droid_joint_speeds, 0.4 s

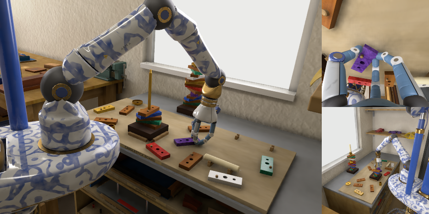R joints 13 46 10 92 -8 51 101, 534 -41 34, -14 3 -99, -19 -98 0, 25, tips 0 -42 149, 7 6 147, -8 5 147. Torso joints 576. Base. Camera -49 -721 499, 48 80 -36, 87 -49 5

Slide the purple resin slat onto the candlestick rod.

[0.00, -0.17, 0.02, 0.02, 0.03, 0.14, -0.04, 0.93, 0.000, 0.000, 0.000, 0.000, 0.000, 0.000, 0.000, 0.000, 0.000, 0.000, 0.000, 0.000, 0.000]
